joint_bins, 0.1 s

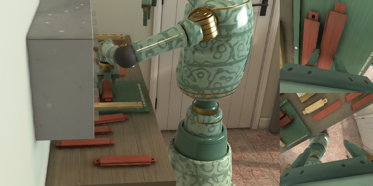R joints 102 63 -78 135 -120 124 -149, 334 -241 285, 0 0 -100, 0 -100 0, 110. L joints 76 27 -95 92 98 -91 21, 464 105 34, 0 -1 -100, -96 -26 0, 45. Torso joints 344. Base. Camera 101 1762 867, 11 -89 -44, -99 -14 4

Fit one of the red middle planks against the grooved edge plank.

128 128 128 128 128 128 128 255 126 129 128 126 126 130 125 78 128 128 128 128
